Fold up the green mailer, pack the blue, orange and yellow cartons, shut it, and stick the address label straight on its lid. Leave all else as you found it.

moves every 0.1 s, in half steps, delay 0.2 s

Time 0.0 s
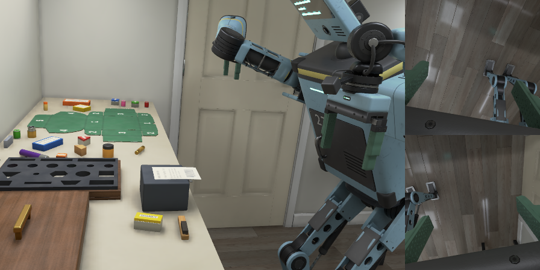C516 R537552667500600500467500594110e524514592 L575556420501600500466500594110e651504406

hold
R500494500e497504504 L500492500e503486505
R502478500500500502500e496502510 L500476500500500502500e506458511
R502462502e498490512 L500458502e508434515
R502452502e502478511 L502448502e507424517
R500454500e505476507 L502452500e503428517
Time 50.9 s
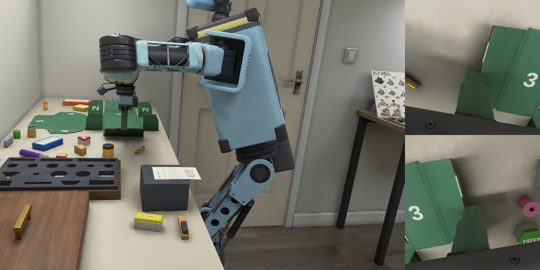C516 R406597701499600501476499597000e476530729 L437598577500600498475502597000e445524504

R513496447 L487492555e477492539
R511488447 L484488558e474488546
R514484443 L486484557e476490549
R515496446 L491496551e478500547
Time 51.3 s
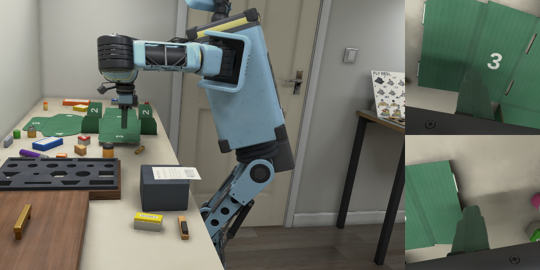C516 R407597695500600500475500597000e475530729 L435598583500600499476501597000e442523509

R512504451 L488506549e480504545
R511514457 L489514543
R508522463 L490520537
R507526471 L491526529
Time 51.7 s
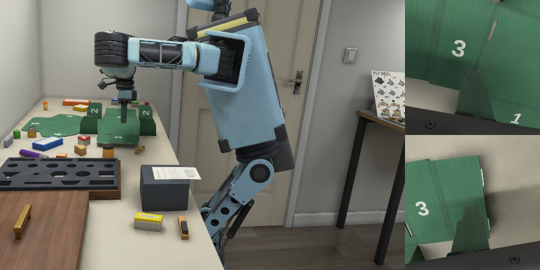C516 R410596683500600499476501597000e473529726 L432596594500600500476500597000e437523520

R508532477 L494532523
R505532485 L497532516
R502528490 L498528510
R501518496 L499516504
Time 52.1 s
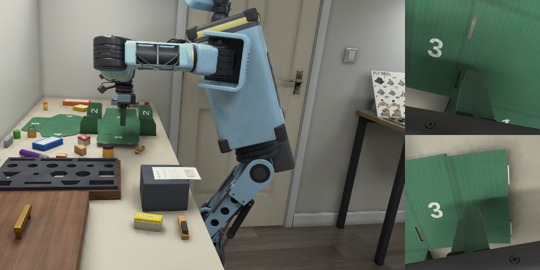C516 R412601676500600499476501597000e471532724 L431602601500600500476500597000e434526527

hold
hold
hold
hold
R500470500 L500470500
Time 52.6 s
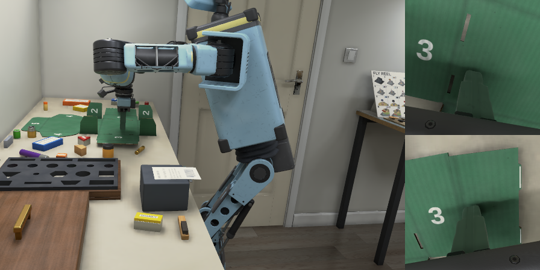C516 R412605675500600499476501597000e471534723 L430605603500600500476500597000e434528529

R500440498500500500510e501464504 L501436496e502462488
R501420492500502500507e498454502 L503414482502502500500e509448473
R505420483500502498529e496460497 L507416461e516452452
R508444465e490474488 L507448422500502500500e532472420
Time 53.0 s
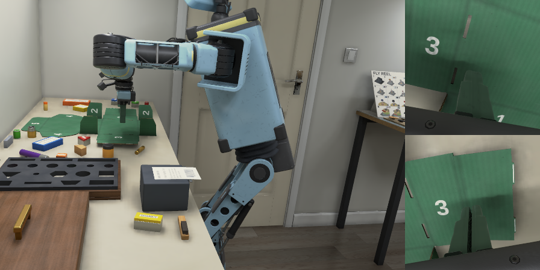C516 R412596674500600499476501597009e471530723 L430596602500600500476499597000e434524527

R511474449500502500540 L510484390500504500500e548492395
R512494439500504500532 L513502376500504498500e562504387
R513498437502504500540 L513502376500504500500e576508385
R515500436502504500530 L513504376500504500500e587512393
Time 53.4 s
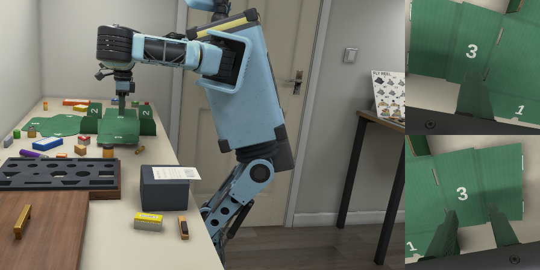C516 R414586666500600499478501597047e469524721 L432587583500600501478499598000e441518510

R513500437500504500540 L511512384498504500500e586512409
R512508441500502498527 L507540422
R510514451500502500500 L502560464
R505538468 L500572488
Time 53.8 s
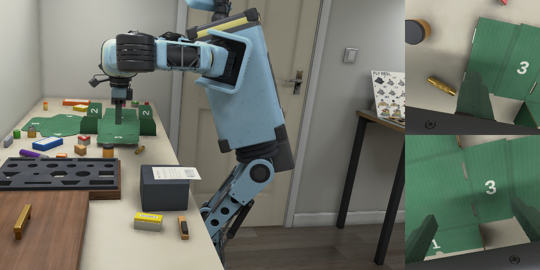C516 R417586652500600500480500598104e464524713 L435589558499600501481498598000e460520487

R503560484 L498570498
R501568492 L498560502
R501564496 L500546500
R500554500 L502524500
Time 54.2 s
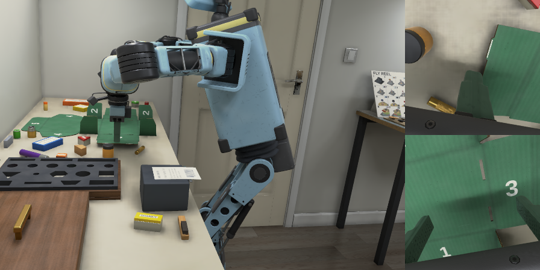C516 R418596645500600500481500598110e462528708 L435604555500600501481499598000e462526485

R500544502e501516496
R500524500 L500500502
hold
hold
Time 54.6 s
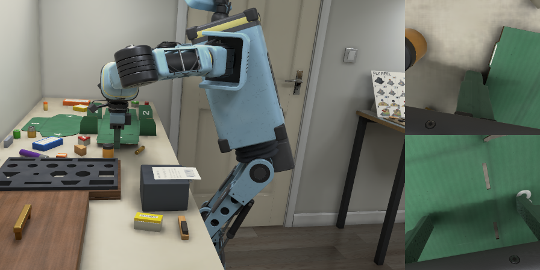C516 R418607645500600500481500598110e461535707 L435609555500600501481499598000e461529486

R500500500
R500502500
R500508500
R500516500
R500522500
R500528500
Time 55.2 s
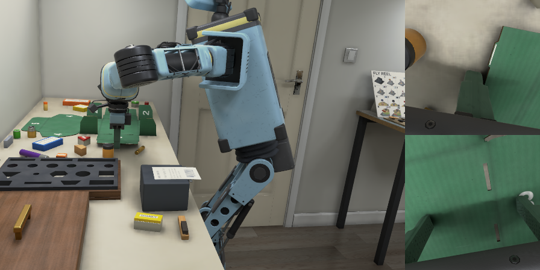C516 R418608645500600500481500598110e461535706 L435609555500600501481499598000e461529486

L498502500
R502528500
hold
hold
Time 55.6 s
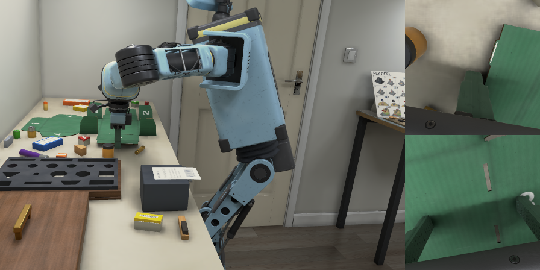C516 R418608645499600500481499598110e461536706 L436609555500600501481499598000e461529486

R500530500 L493496507
L492494513500502500500
R500528500 L492490511
R500526500 L494484509
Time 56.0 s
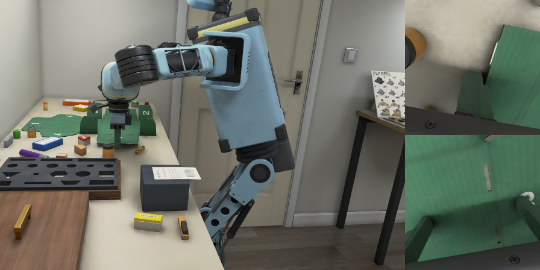C516 R418608645499600501481499598110e461536706 L436609555500600501481499598000e460529486

R500524500 L494476513
L493470519e488482510
L491468529
L490470537502500500500
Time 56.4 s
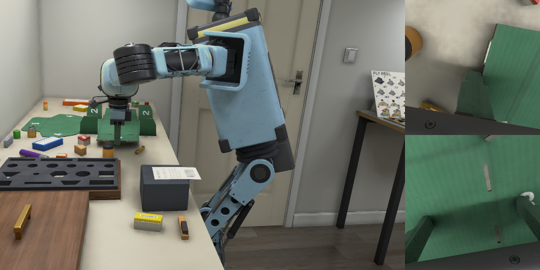C516 R418608645500600501481499598110e461536706 L435605557500600500482500598000e459528487

L488476547
L487480555
L485490562
L485494562
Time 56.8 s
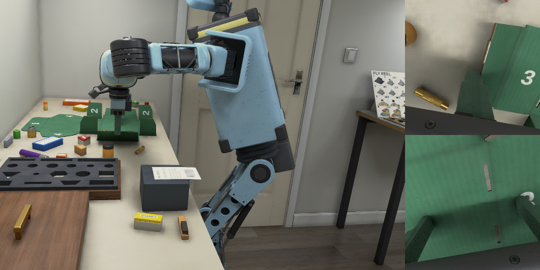C516 R418608645499600501481499598110e461536706 L434598563500600500482500598000e455524491

L486500557
L487506551e470498544
L488514547e473500542
L489520541e477506539
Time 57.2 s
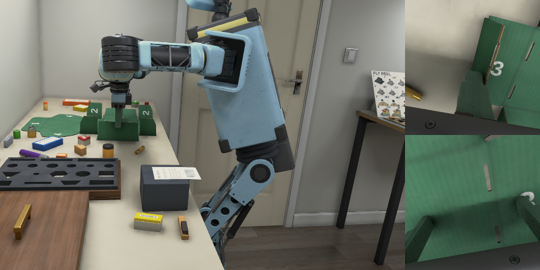C516 R418608645499600501481499598110e461536706 L431596576500600501482499598000e446524502

L491528531
L492532525
L495534517
L496528510
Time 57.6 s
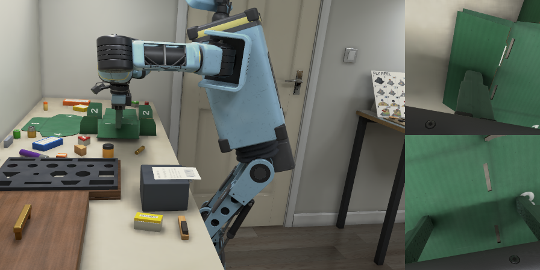C516 R418608645499600501481499598110e461536706 L430600585500600501482499598000e441525510

L497518506
hold
hold
hold
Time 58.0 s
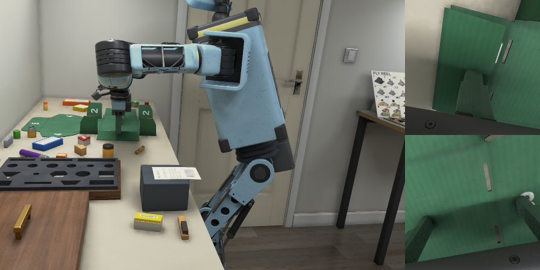C516 R418608645499600501481499598110e461536706 L429605587500600501482499598000e440528513

L498480500
L498458500
L496440501
L498434502e503462494
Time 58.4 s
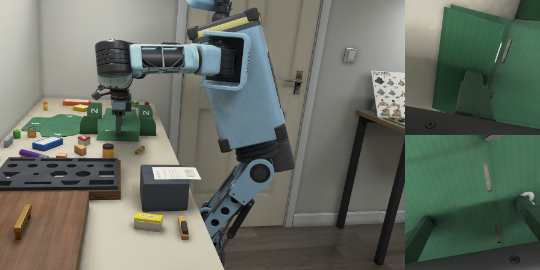C516 R418608645500600501481499598110e461536706 L430604587500600501482499598000e440527513

L498438500e503462494
L498452500e503474496
L496474499e503486496
hold
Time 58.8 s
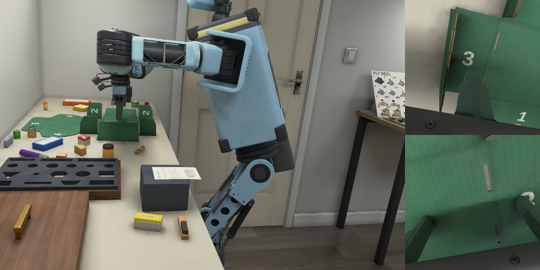C516 R418608645499600501481499598110e461536706 L430590587499600501482499598000e440520511

hold
hold
hold
hold
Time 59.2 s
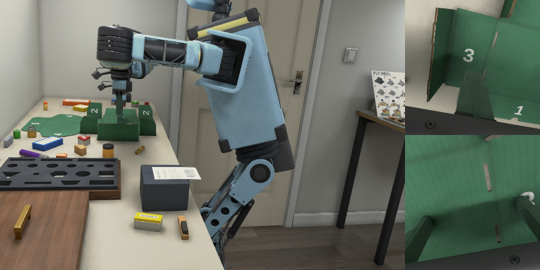C516 R418608645499600501481499598110e461536706 L429586587499600501482499598000e441518511

hold
L494502501
hold
hold
hold
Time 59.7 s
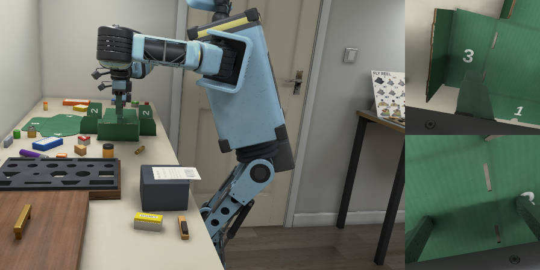C516 R418608645499600501481499598110e461536706 L429586587499600501482499598000e441518511

R502496500 L496498510500500500510
R502464500 L495496519500500500535
R498418500 L494494523
R501394508498500500478e504440515 L498498524500500500540
R495416540 L497502528500500500532
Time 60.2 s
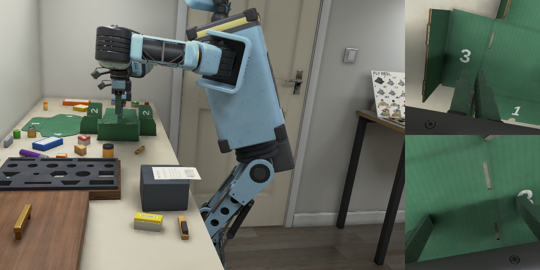C516 R418605645500600500481500598110e461534707 L428586589500600501482499598014e440518513

R487454575500500500460 L495506532500500500540
R481482600500500498465 L492508533498500498529
R479494610500500498460 L492506533498500500538
R479500612500500500465e537498555 L495512530500500500500
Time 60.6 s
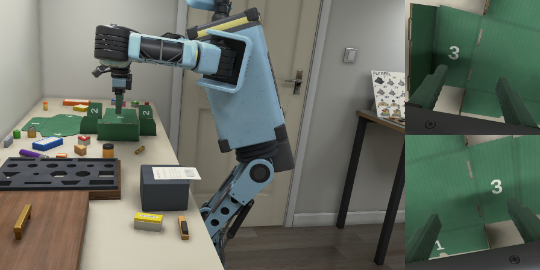C516 R417587654499600500481500598080e465525714 L427586595500600501482499598072e437518519

R481502610500500500460e536496549 L496520524
R482506608500500500463e533500542 L497540516
R481512600 L498560512
R487538567 L499568506e496532513
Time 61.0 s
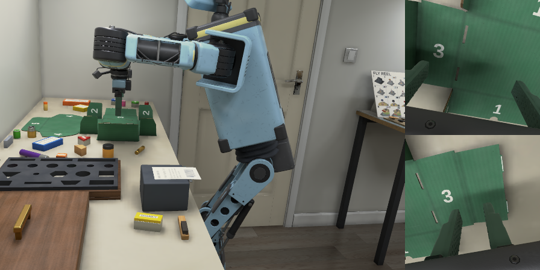C516 R412586678500600499481501598022e472524726 L426589601500600500482500598110e435520526

R493560531 L498564502e498526510
R498572510 L500556498
R500570502 L500544498
R502562500 L500524500
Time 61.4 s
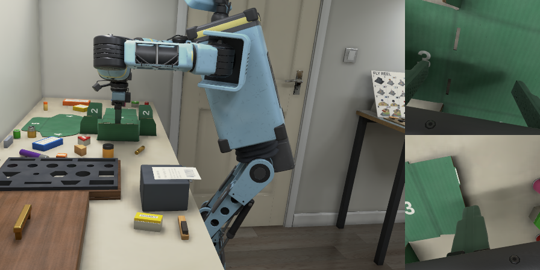C516 R410594694500600499481501598000e476528730 L426602603500600500482500598110e434526529

R500548500
R500526500
R500510498
hold
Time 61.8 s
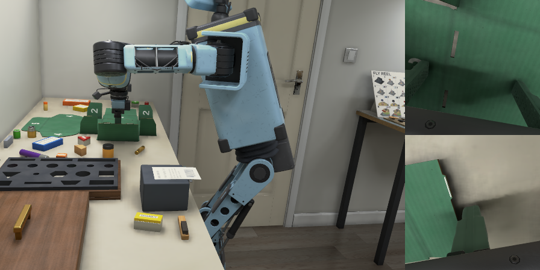C516 R409607694500600499481501598000e476534729 L426608603500600501482499598110e434530529

hold
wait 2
L502500500
hold
L502500500
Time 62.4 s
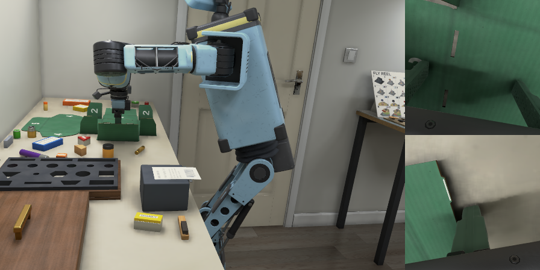C516 R410608694500600499481501598000e476535729 L426608603500600501482499598110e434530529

hold
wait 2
L500504500
L500514500
L500520500
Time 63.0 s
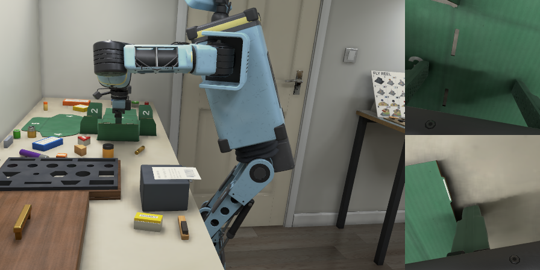C516 R409608694500600499481501598000e476535729 L426608603500600501482499598110e434530529

L500524500
L500526500
hold
hold
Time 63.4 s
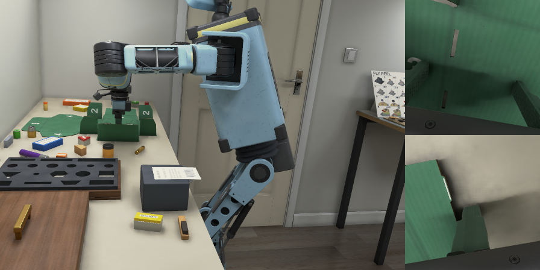C516 R410608694500600499481501598000e476535729 L426609603500600500482500598110e434530530

hold
hold
R497496493 L500528500
R496494485
R496490485 L500526500
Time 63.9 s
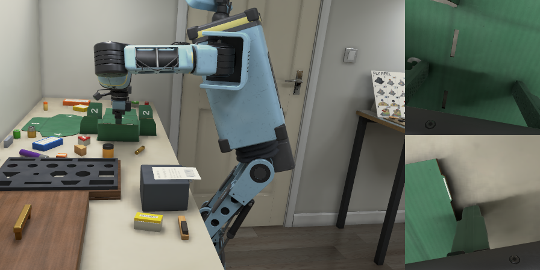C516 R410608694500600499481501598000e476535729 L426609603500600500482500598110e434531530

R497484491 L500524500
R500476490 L500522500
R501472484
R502472474e494480497
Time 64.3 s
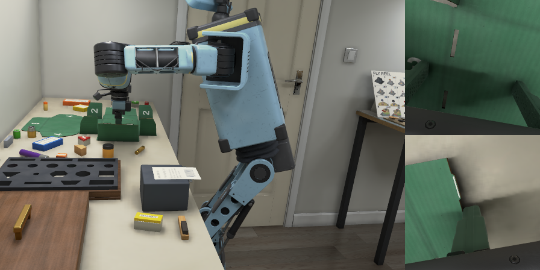C516 R410606691500600500481500598000e475534728 L426609603500600500482500598110e434531530

R504472464498500500500
R505474456
R507480446 L500522500
R510490439
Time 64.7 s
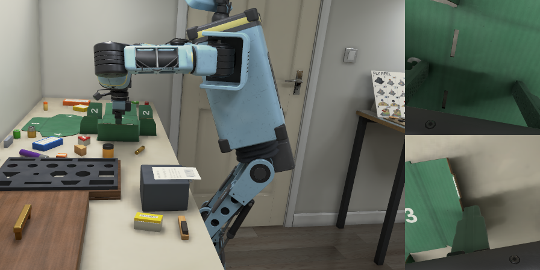C516 R411599687500600500482500598000e474530728 L426609603500600500482500598110e434531530

R510496439
R509500445
R507506448
R506514454e484502477
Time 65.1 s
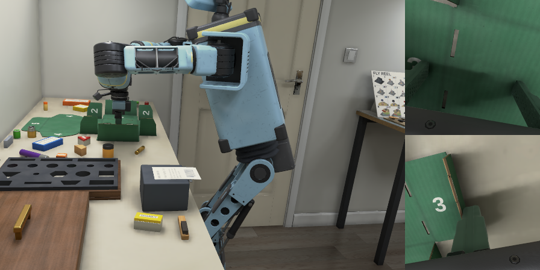C516 R413595675500600499481501598000e471529724 L426609603500600500482500598110e434531530

R505522460e485504479
R503528470
R504534476
R501532484
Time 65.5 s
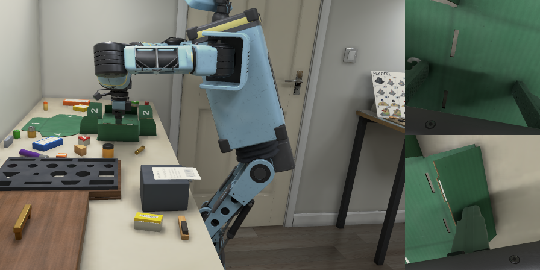C516 R415598665500600499481501598000e468530719 L426609603500600500482500598110e434531530

R500528490
R499518494
hold
hold
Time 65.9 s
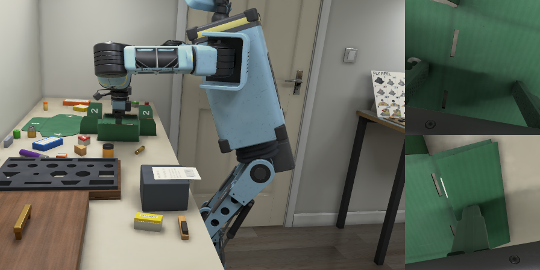C516 R415604661500600499481501598000e467534717 L426609603500600500482500598110e434531530

hold
R498482500
R498460502
R498444502
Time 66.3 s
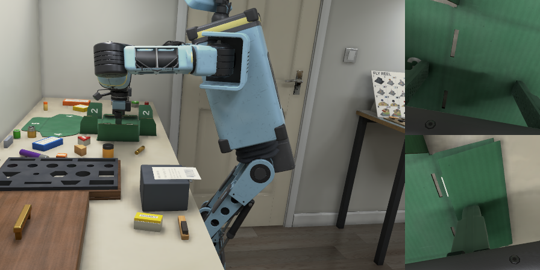C516 R416605661500600499481501598000e467534717 L426609603500600500482500598110e434531530

R498438500e501464504
R498440500e500464502
R498452502
R498476502 L500524500
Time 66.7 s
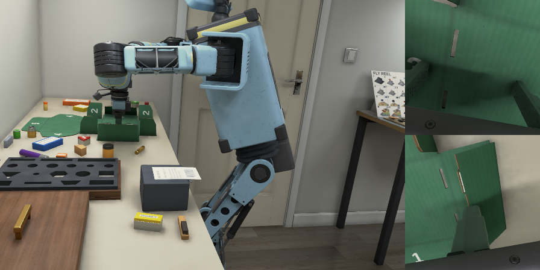C516 R416593661500600499481501598000e467528718 L426609603500600500482500598110e434531530

hold
hold
hold
hold
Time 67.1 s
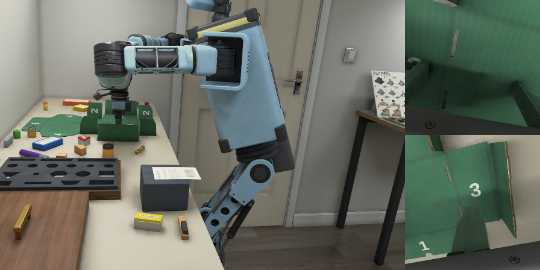C516 R416587661500600499481501598000e467525718 L426609603500600500482500598110e434531530

R496502501
R494504501
hold
hold
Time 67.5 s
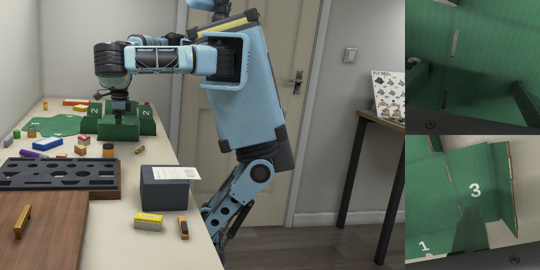C516 R415587661500600499481501598000e467525718 L426609603500600500482500598110e434531530

hold
R497498504496500499515 L500494500
R497496508492500499540 L502460500
R498492512490500498500 L500416500e502450486
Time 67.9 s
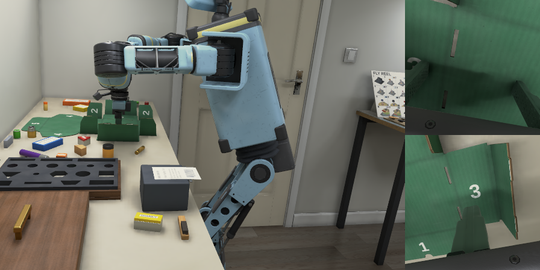C516 R415587661500600498481502598000e467525718 L426609603500600500482500598110e434531530

R500490512488500498540 L504394490502500500500e508438475
R498490512487500496537 L509410457512500502500e527456425
R496492513487500496540 L515438421524500504500e552480373
R496496510486500498534 L519474402530500505500e574506350
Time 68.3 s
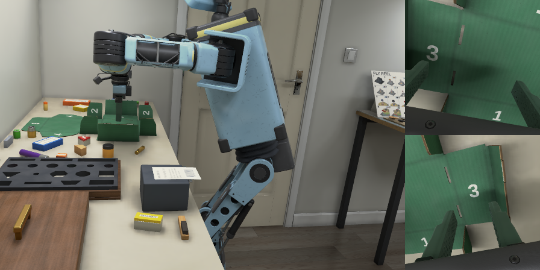C516 R415585664501600490481510598051e469526721 L427590602499600502482498598110e434522527

R499496508486500498538 L518500408530498505500
R501514506489500496500 L509550457518498503500
R500532500490500498500 L497590508
R500566490 L493594529
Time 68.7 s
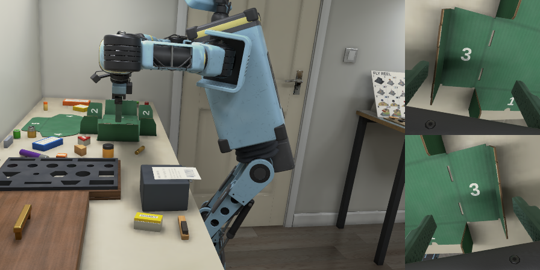C516 R414584666504598480482520596108e472527725 L430587582495597523481477595110e449522498

R503586480498500500500 L494572525500500500500e479528529
R506578475 L498542512
R506558477500500500500e492524485 L500518502
R502534488 L500506500
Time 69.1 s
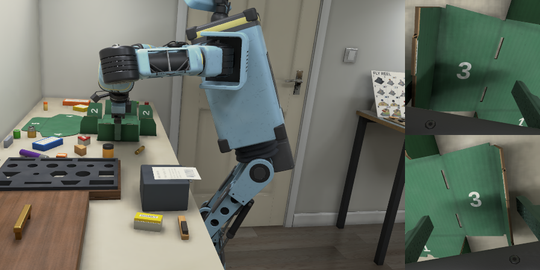C516 R415599663505597477482524595110e472535724 L429604587495597523481476595110e447530501

R500518498
R500508500
hold
hold
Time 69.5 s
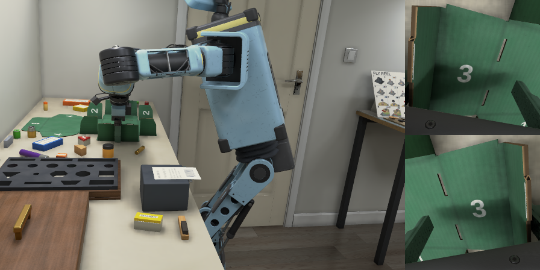C516 R415605661505597477482524595110e471538722 L429606587495597523481476595110e447531501

hold
L500502500
hold
hold
R500502500 L500504500
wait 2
R500502498 L500502502
R501500496 L499498504
R501500492 L499496508
R501500492 L499496508
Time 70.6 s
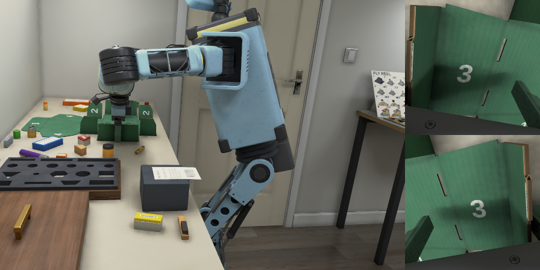C516 R415605661505597477482523595110e471538722 L429606587495597523481477595110e446531502

R501500494 L499500506
R501500492 L499500506
hold
L499498506
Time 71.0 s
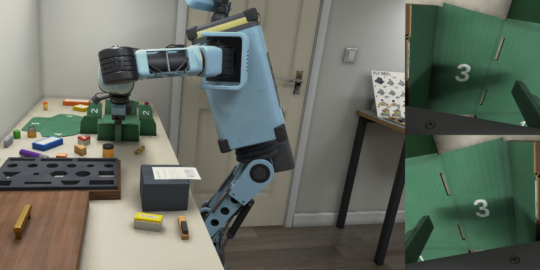C516 R415605660505597477482523596110e470538721 L429605588495597523481477595110e446531503

L499498508
hold
hold
hold
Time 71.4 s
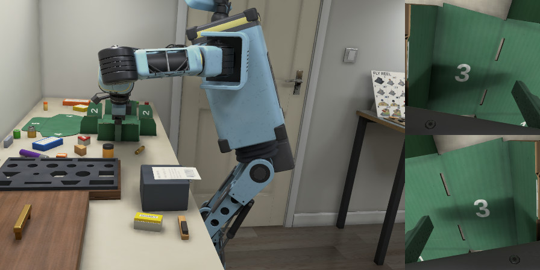C516 R415605660505597478482523596110e470538721 L429605588495597522481477596110e446531503

R504494490 L499494508
R504488490 L499488508
R502484488 L498482510
R502480486 L498480512
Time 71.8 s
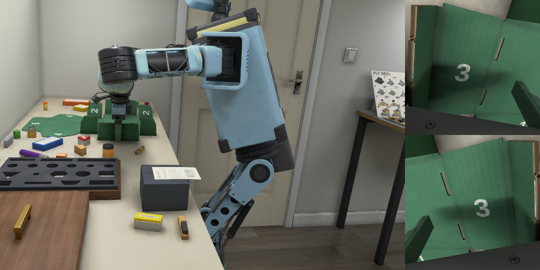C516 R415604660504597478482522596110e470538721 L429605588496597522481478596110e445531503

R503476484 L498476514
R503472480 L497472518
R504468476 L496468522
R505466470 L495464528
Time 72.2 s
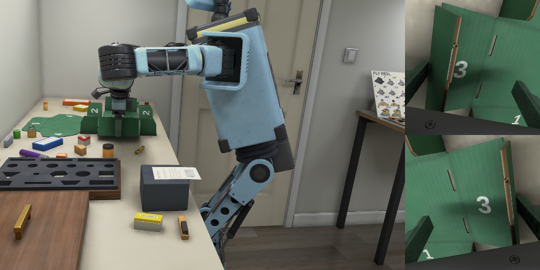C516 R415600659505598478482522596110e470536721 L429600589496598522481478596110e445529503

R508468465 L492466533
R509470459 L491468539
R510474455 L491472543
R510480455 L493480541e485486530
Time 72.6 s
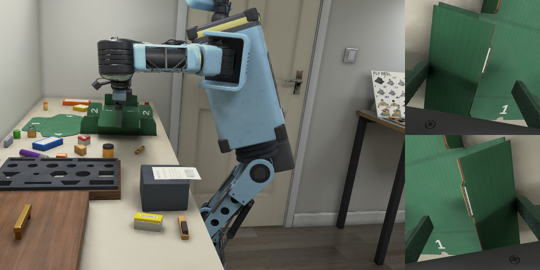C516 R416592654504598479482522596110e469533720 L428592594496598521481478596110e443526507

R507492469 L495490528
L498500514
R501506494
hold
